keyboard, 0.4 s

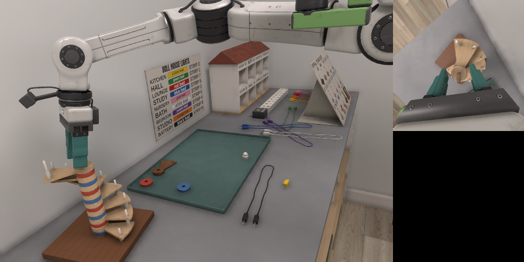R -298 276 581, -17 98 -12, -57 0 82, 52. Base. Camera 509, -4 38 92, 100 10 0

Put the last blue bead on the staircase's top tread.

> d53 r23 w45 k3 q1 j5
